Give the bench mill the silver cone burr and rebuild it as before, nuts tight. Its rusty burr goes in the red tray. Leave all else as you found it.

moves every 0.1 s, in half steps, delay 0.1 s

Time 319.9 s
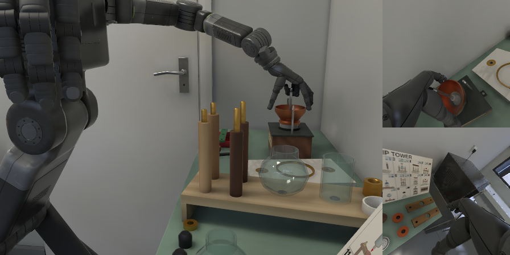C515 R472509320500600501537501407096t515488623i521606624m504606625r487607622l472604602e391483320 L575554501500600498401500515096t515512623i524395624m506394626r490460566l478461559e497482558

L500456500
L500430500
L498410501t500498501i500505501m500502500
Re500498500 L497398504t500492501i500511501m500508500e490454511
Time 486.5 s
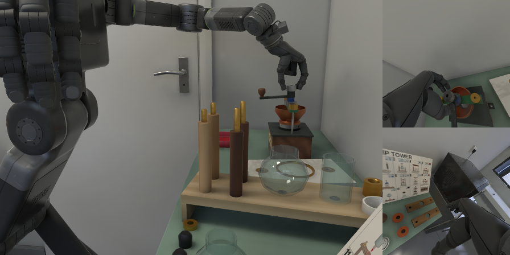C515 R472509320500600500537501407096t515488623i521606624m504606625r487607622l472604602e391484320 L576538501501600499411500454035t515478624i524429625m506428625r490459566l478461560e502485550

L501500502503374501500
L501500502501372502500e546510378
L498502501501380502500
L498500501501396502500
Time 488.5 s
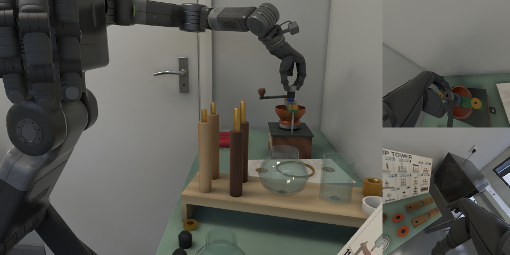C515 R472509320500600501537501407096t515488623i521606624m504606625r487607622l472604602e391484320 L576539501501600500404501473020t515471624i524436625m506436624r490460559l479461553e499484554

L499498503498612501500t502478493i498512496m499509497l500499498e461484554
L501498502498600501500t502480493
L501498502499592498500t502481494i498511497m499508497r499499499
L501498502497584499500t502482494m500508497l500499499
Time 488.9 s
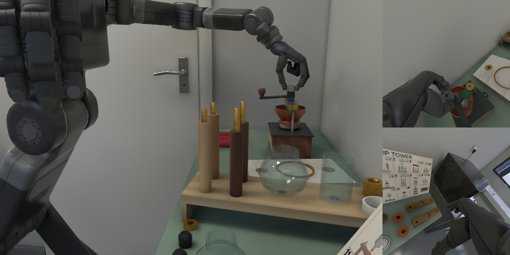C515 R472509320500600501537501407096t515488623i521606624m504606625r487607622l472604602e391484320 L576539501500600500408500539020t515470624i524436625m506436625r490459557l479460552e494483562

L501498502497584499500r499499499
L501498502500584500500t502483494m500507497r500499499l500499500
L501498502500586500500t501484495i498510496l500499500
L503498501500594500500e537544438
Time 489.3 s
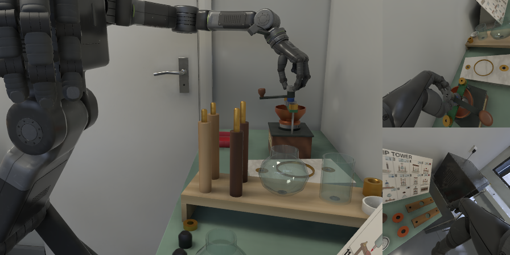C515 R472509320500600501537501407096t515488623i521606624m504606625r487607622l472604602e391484320 L576539501500600499441500581020t516471624i524435625m506436624r490458556l478459551e496486559

L501498502500604500500t501482494i498511496
L501500502499602498500t501479493i498513496m500508497
L501498502499590498500t501480494i498512497
L498498501500560500500t500492498i499505499m500503499
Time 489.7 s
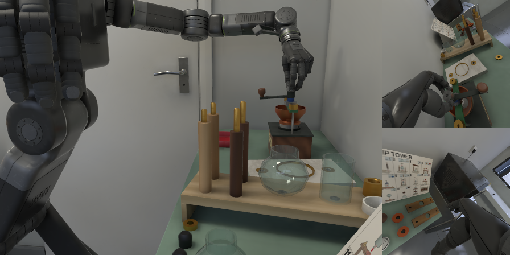C515 R472509320500600500537501407096t515488623i521606624m504606625r487607622l472604602e391484320 L576539501500600499501501600020t516470624i524435625m506436624r490457556l478458551e506490541

L498498501500532500500t500501500i500500499m500499500
L498498501502512499500t500501500i500499500
Lt500501500i500498500m500498500
Lt500501500i500497500m500497500
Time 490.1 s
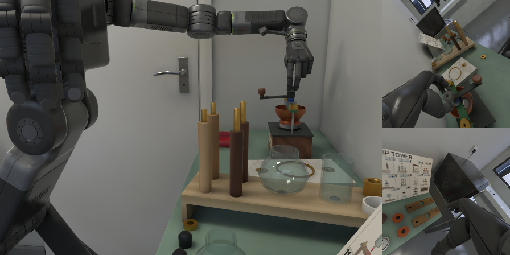C515 R472509320500600501537501407096t515488623i521606624m504606625r487607622l472604602e391484320 L576539501499600499515501599024t516473624i524434625m506435624r490457556l478458551e508489534

Lt500504500i500496500m500495500
Lm500497500
Lm500498500r500500501
Li500499500m500499500r500503503l500501501
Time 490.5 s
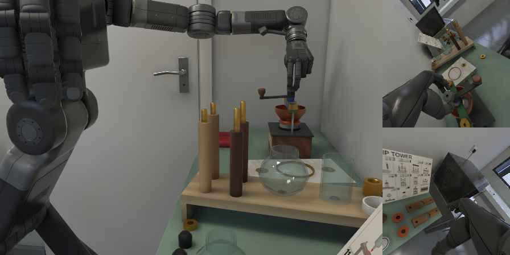C515 R472509320500600501537501407096t515488623i521606624m504606625r487607622l472604602e391484320 L576539501500600499515501599032t516477624i524430625m506431624r490457556l478458551e508489534

L499500503t499501500i500499500m500498500r500502506l501502505
Li500499500m500498501r500501504l500501504
L499500503i500499500r500500503l501501506
Lr500500502
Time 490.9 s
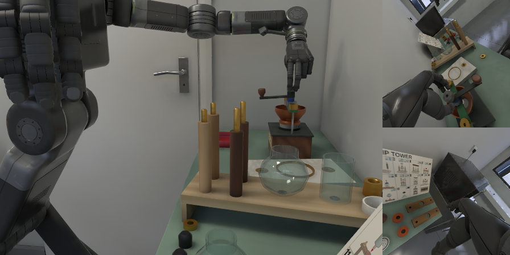C515 R472509320500600501537501407096t515488623i521606624m504606625r487607622l472604602e391484320 L576539501500600499515501599034t515478624i524429625m506428625r490459561l478460556e508489534

Ll501501503
Lr500500502
L499498503500490500500r500500502l500500501
L499498503500464500500r500500502l500500501
L498500505500436500500r500500502
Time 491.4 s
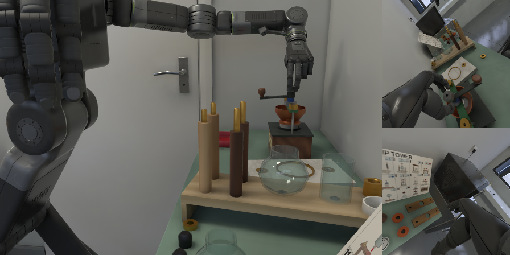C515 R472509319500600501537501407096t515488623i521606624m504606625r487607622l472604602e391484320 L576539501500600499511501599034t515478624i524429625m506428625r490460564l479461559e507490538

L495498504500412500500r500500502
L495496503500398500500
L496496500497398499500
L497496499497404499500e458482562
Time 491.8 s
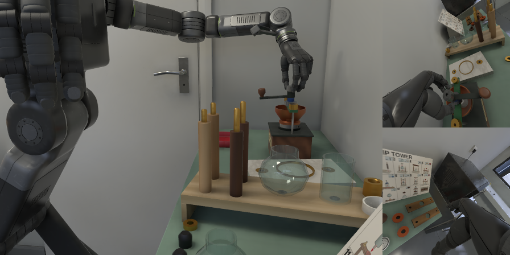C515 R472509320500600501537501407096t515488623i521606624m504606625r487607622l472604602e391484320 L576539502499600500456499590034t515478624i524429625m506428625r490460566l479461559e496492556

L498498496497410499500
L498498496500412500500e485488520
L499498498500412500500
L500498500500406500500
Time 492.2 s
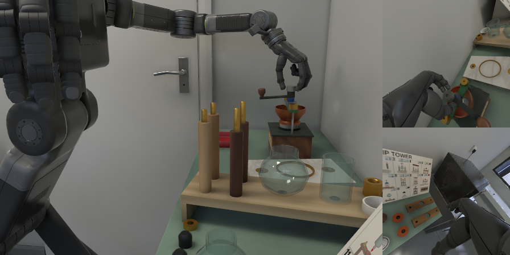C515 R472509320500600501537501407096t515488623i521606624m504606625r487607622l472604602e391484320 L576539501500600500413500550034t515478624i524429625m506428625r490460566l479461559e493490561

L502500499499396498500
L502498499499388498500
L502498499500380500500
L503498501500374500500e555506414
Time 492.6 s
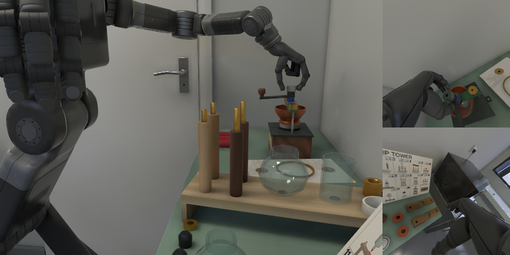C515 R472509320500600500537501407096t515488623i521606624m504606625r487607622l472604602e391484320 L576539501501600499401501485034t515478624i524429625m506428625r490460566l479461559e498491555

L502500499501372502500
L501498502503374501500
L500498500501372502500
L498498501501378502500e539500377
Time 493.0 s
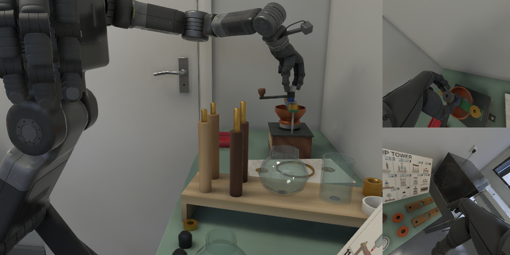C515 R472509320500600501537501407096t515488623i521606624m504606625r487607622l472604602e391484320 L576539501501600500443501418034t515478624i524429625m506428625r490460566l479461559e507493535

L496500502501394502500
L496498502501420502500t500497500i500503500m501504500e521484413
L496500502501452502500t500496500i500504500m501505500
Lt500496500i500504500m500505500
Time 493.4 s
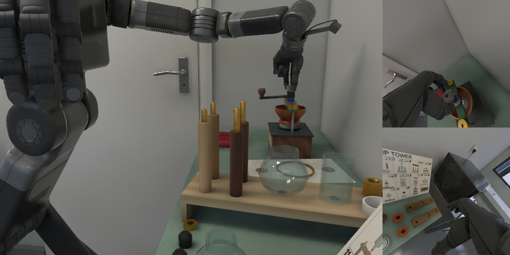C515 R472509319500600501537501407096t515488623i521606624m504606625r487607622l472604602e391484320 L576539500500600501503501400032t515476624i524430625m506430625r490460566l479461559e512491518

L499500503500494500500t500496500i500504500m500505500
L499498503t500497500i500504500m500504500
Lt500499500i500504500
L499498503500508500500t501493498i499502499m500504498r500500499
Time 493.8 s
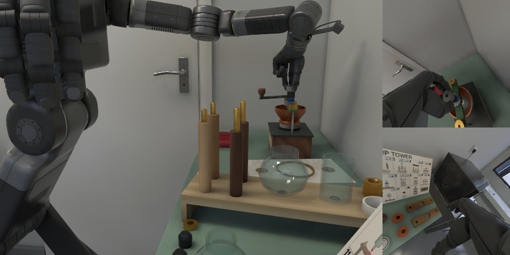C515 R472509320500600501537501407096t515488623i521606624m504606625r487607622l472604602e391484320 L576539501500600501509501400024t515473624i524435625m507435626r490460566l479461559e512491517

L499500503500534500500t502482495i499506498m499508496r500500497l500500498e497498537
L499500503500564500500t503473490i498511496m499513494l501500497
L497498504500594500500r500500497
L497498504498612501500t502474491i498512496m500514494r500500497l501499497e468494615
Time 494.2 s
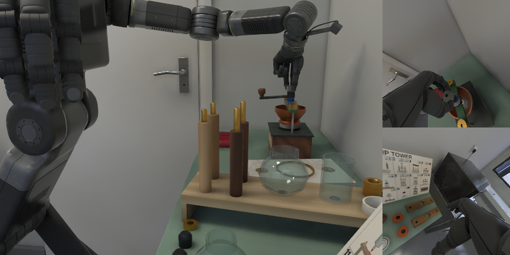C515 R472509319500600501537501407096t515488623i521606624m504606625r487607622l472604602e391484320 L576539500501600501482501402020t516470624i523436625m506436625r490460564l479461557e510491528

L498498505498622501500r500500497
L498496505498626501500t501475491r500500497l500500498
L497498504500626500500t501476492i499511497m499513495r500500497l500500498e447488607
L497498504499626498500t500478492i499510497m499512495l500500498
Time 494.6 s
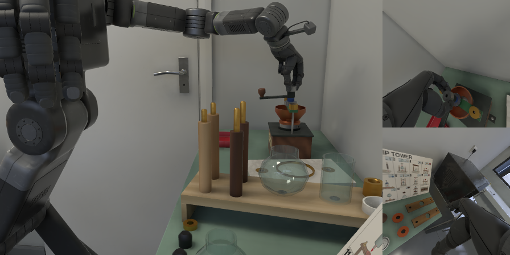C515 R472509320500600501537501407096t515488623i521606624m504606625r487607622l472604602e391484320 L576539501500600500418500443020t516470624i523436625m507436625r490460560l479460555e502490549

L498498505497624499500t500479493r500499497l500499498
L500498504497620499500t500481493i499509497m500512495l500499498e458486560
L500498504498608501500t500482494
L500498504499596498500m500511496r499499499l500499499
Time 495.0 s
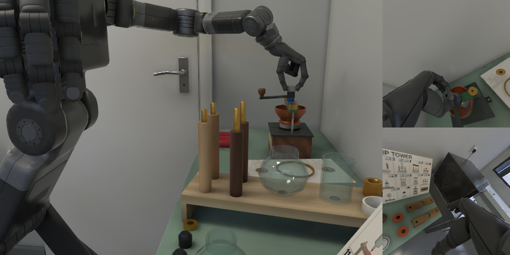C515 R472509320500600501537501407096t515488623i521606624m504606625r487607622l472604602e391484320 L576539501500600500402500519020t516470624i524436625m506435625r490459557l479459552e494487561

L502498504497588499500i498509498
L502498504497586499500r499499499
L502498504498586501500
L502498504500590500500t499483495r500498499
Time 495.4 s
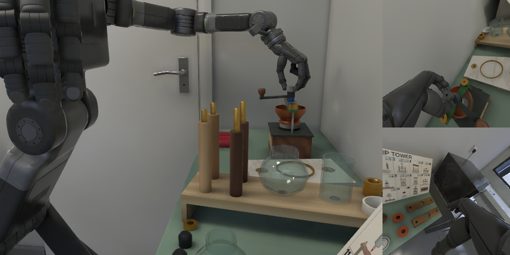C515 R472509320500600501537501407096t515488623i521606624m504606625r487607622l472604602e391484320 L576539501500600499428500569020t516470624i524436625m506435625r490458556l478458551e495489560

L502498504500598500500t499484495i499508497m499511496
L502498504500604500500m499510496
L502500504498596501500t499484495
L501498502498580501500t499488497i499506499m500507498
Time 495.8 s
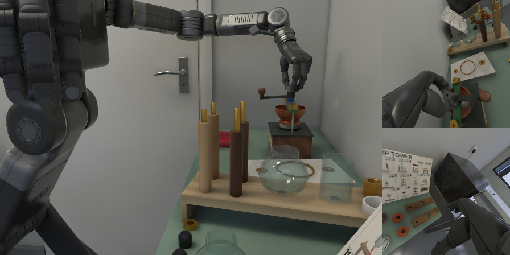C515 R472509320500600501537501407096t515488623i521606624m504606625r487607622l472604602e391484320 L576539501500600500483500599020t516471624i524436625m506435625r490457556l478458551e504491545

L501498502500552500500t500496499i500502500m500503499
L499498503500528500500t500501500i500499500m500499500
Lt500501500
Lt499501500i500498500m500498500
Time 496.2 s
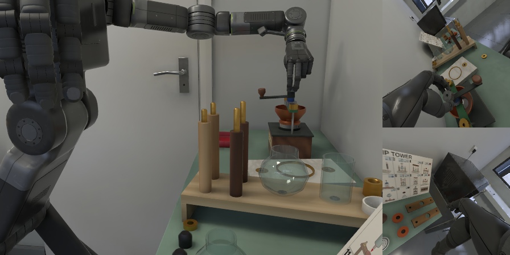C515 R472509319500600501537501407096t515488623i521606624m504606625r487607622l472604602e391484320 L576539501500600499515501599023t516472624i524434625m506434626r490457556l478458551e508489534

Lt499502500i500498500m500498500
Lt499505500i500494500m500494500r500501501l500501501
Lr500501502l500500503
L500498500502486499500i500497500r500502506l500501504
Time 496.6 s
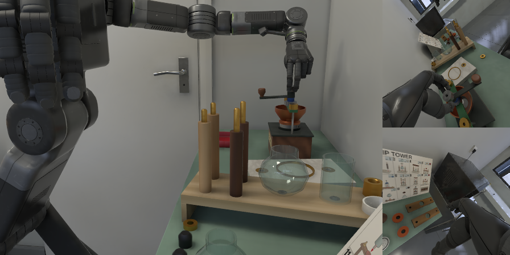C515 R472509320500600501537501407096t515488623i521606624m504606625r487607622l472604602e391484320 L576539501499600499515501599032t515476624i524429625m506429626r490458557l478459552e508489534

L499498503502460499500r500501504l501503504
L497500504500430500500r500502506l501502505e451516603
L495498504498406501500r500501505
L496498502497396499500
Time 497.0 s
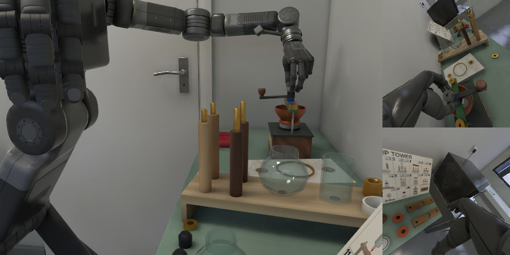C515 R472509320500600501537501407096t515488623i521606624m504606625r487607622l472604602e391484320 L576539501499600500477500597035t515478624i524429625m506428626r490460564l479461558e501491549

L497496499499400498500l500500502
L497496499499406498500r500500501
L498496496497410499500
L499498498497412499500
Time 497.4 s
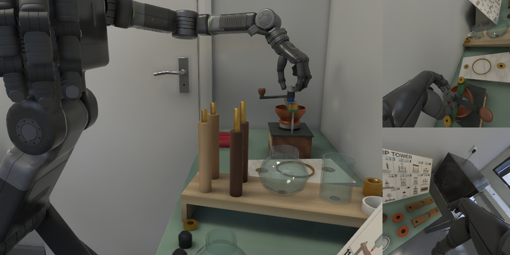C515 R472509320500600501537501407096t515488623i521606624m504606625r487607622l472604602e391484320 L576539501500600500424500565035t515478624i524429625m506428626r490460566l478461560e494489561

L499500498498414501500
L500498500500408500500
L500498500500400500500
L502498499500392500500
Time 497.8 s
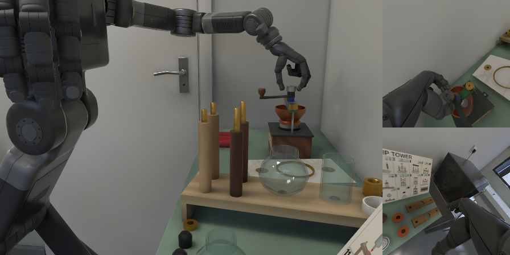C515 R472509320500600500537501407096t515488623i521606624m504606625r487607622l472604602e391484320 L576539501501600500401501511035t515478624i524429625m506428626r490460566l478461560e495488560

L503500501500384500500e548502433
L503500501500376500500
L501500502503374501500
L500498500501374502500
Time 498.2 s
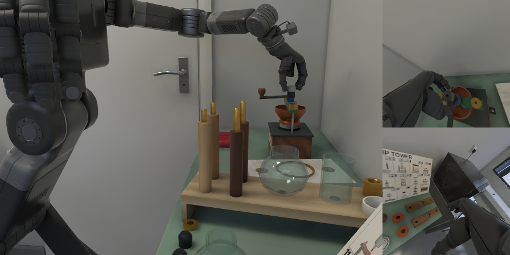C515 R472509320500600500537501407096t515488623i521606624m504606625r487607622l472604602e391484320 L576539501501600500421501439035t515478624i524429625m506428626r490460566l478461560e503490546

L500500500501374502500e548506378
L498500501501378502500
L498500501501394502500
L496500502501418502500t500497500i500503500m501504500
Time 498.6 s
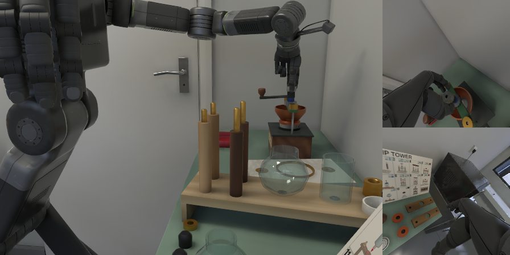C515 R472509319500600501537501407096t515488623i521606624m504606625r487607622l472604602e391484320 L576539501501600500486501401035t515478624i524429625m506428626r490460566l478461560e511491524

L497500504501452502500t500496500i500504500m500506500
L497498504500480500500t500496500i500504500
L497498504500494500500t500496500i500504500m500506499
Lt500496500i500504500
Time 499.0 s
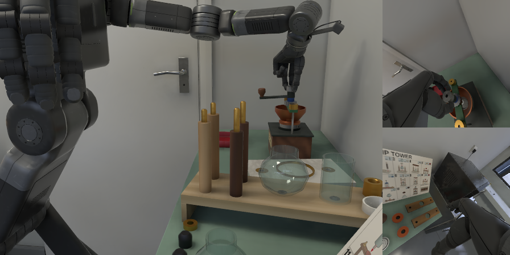C515 R472509320500600501537501407096t515488623i521606624m504606625r487607622l472604602e391484320 L576539501500600501509501400025t515474624i524433625m506434626r490460566l478461560e512491517

Li500504500m500503500
L498498501500510500500t500494499m500503499l501500499
L498498501500534500500t501484495i498506498m500508497r500500497l501500498
L499500503500562500500t502474491i498511496m499513494l501500497
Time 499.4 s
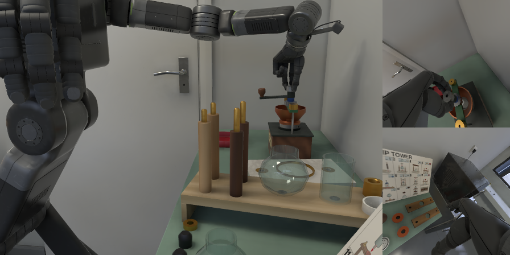C515 R472509319500600501537501407096t515488623i521606624m504606625r487607622l472604602e391484320 L576539500500600501501501400021t516471624i524435625m506435626r490460565l479461559e511491519

L499498503500594500500t502478492r500500497e477496602
L498498505498614501500t500484495i499508497m500511496r500500497l501500497
L497498504498624501500t500483495i499508498r500500497
L498498505498626501500t500480494i499509498m500512496l501499498e453486615
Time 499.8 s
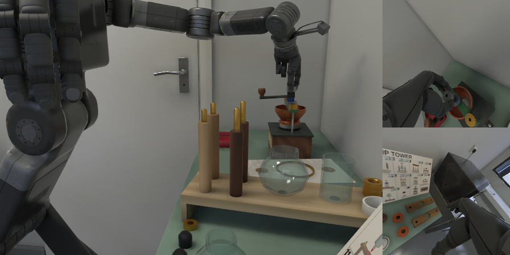C515 R472509320500600501537501407096t515488623i521606624m504606625r487607622l472604602e391484320 L576539501500600501439501421020t516471624i524436625m506436625r490460561l479461555e506491539

L497498504499626498500t500478492i498510497r500500497l500500498
L497498504497626499500i498510497m499512495l500500498
L499498503498624501500t500480493i498509497m500511495r500499497l500500498
L500498504498620501500t499483495i499508498m500511496l500499498e458484560
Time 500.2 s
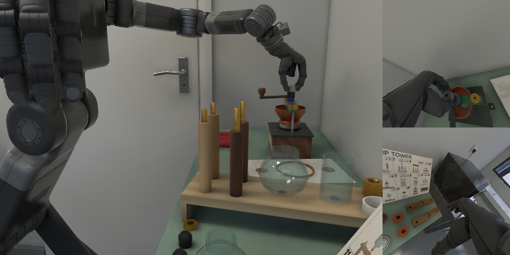C515 R472509320500600501537501407096t515488623i521606624m504606625r487607622l472604602e391484320 L576539501500600500400500491019t516470624i523436625m506435625r490460558l479461553e497489557

L500498504499606498500t499484495
L500498504497596499500t499485495m500510496r500499499l500499499
L500498504497588499500t499486496i499507498l500499499
L502498504498586501500t499487496m500510496r499499499
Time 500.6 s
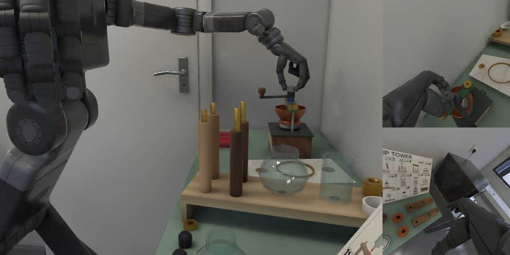C515 R472509320500600501537501407096t515488623i521606624m504606625r487607622l472604602e391484320 L576539501500600500415500553020t516470624i524436625m507435626r490459557l478459551e493488562

L502498504498586501500m499509497r499499499l500499499
L502498504498590501500
L502498504498598501500i499506498r500499499
L502500504500604500500i499507498
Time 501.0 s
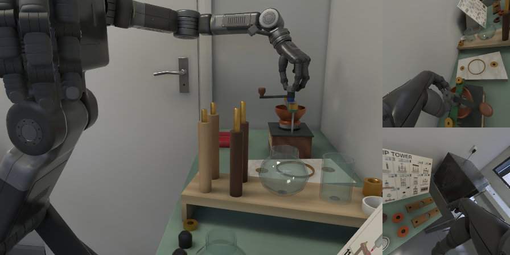C515 R472509320500600501537501407096t515488623i521606624m504606625r487607622l472604602e391484320 L576539501500600500459500591020t516470624i524436625m506435626r490458556l478458551e498491554

L502500504500596500500
L502500504498582501500t499489497i499506498m500508497
L501498502498554501500t499496499i500502499m500503499
L499498503501528502500t500501500i500499500m500499500
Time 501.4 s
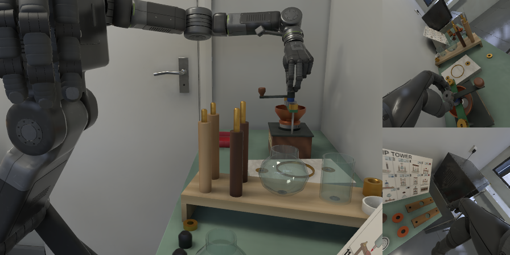C515 R472509319500600501537501407096t515488623i521606624m504606625r487607622l472604602e391484320 L576539501500600499511501599021t517471624i524436625m506435626r490457556l478458551e508490536

Lt500501500i500498500m500498500
Lt499502500i500498500m500498500
Lt499502500i500498500m500498500
Lt499505500i500495500m500494500r500501502l500501501
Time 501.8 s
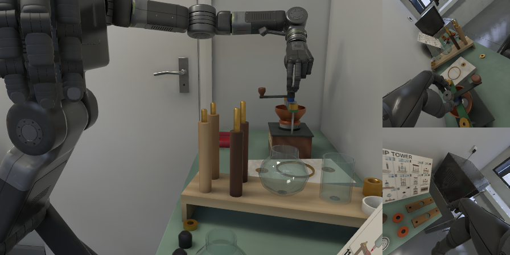C515 R472509320500600501537501407096t515488623i521606624m504606625r487607622l472604602e391484320 L576539501499600500515500599025t516473624i524433625m506433626r490457556l478458551e509489534

Lr500501504l500501503
L501500502500486500500t499504500m500497499
L501500502500460500500r500501506l501501506
L497500504500428500500l501501504e452516605
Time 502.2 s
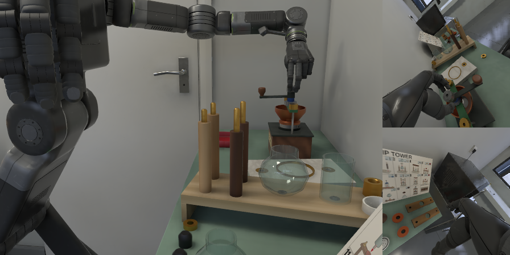C515 R472509319500600501537501407096t515488623i521606624m504606625r487607622l472604602e391484320 L577539501499600500505500600034t515478624i524429625m506428625r490459560l478460554e507490538

L495496504499408498500r500500504l500500503
L495496503497398499500i499500500r500500502l500500502
L496496500496402497500r500500502
L496498497497406499500
